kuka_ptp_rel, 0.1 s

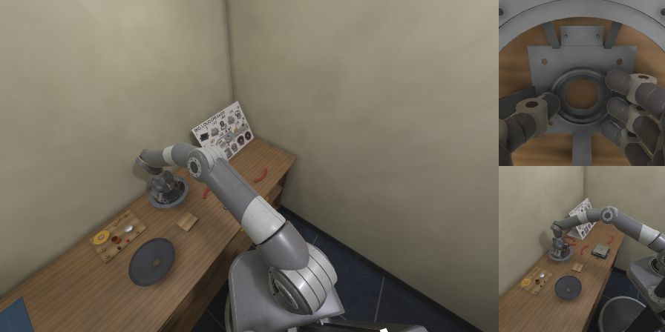R joints -28 71 28 54 -50 71 -94, 612 475 35, 0 0 -100, -62 79 0, 49, tips 0 -35 176, 30 32 178, 0 37 178, -30 33 178. Torso joints 819. Base. Camera 16 141 865, 64 -13 -75, -20 -98 0

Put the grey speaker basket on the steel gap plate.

GRIP(44.9)
SET_thumb({thumb_x 0.0, thumb_y 1.4, thumb_z 0.0})
SET_index({index_x 0.0, index_y -1.6, index_z 0.0})
SET_middle({middle_x 0.0, middle_y 2.3, middle_z 0.1})
SET_ring({ring_x 0.0, ring_y -1.3, ring_z 0.0})
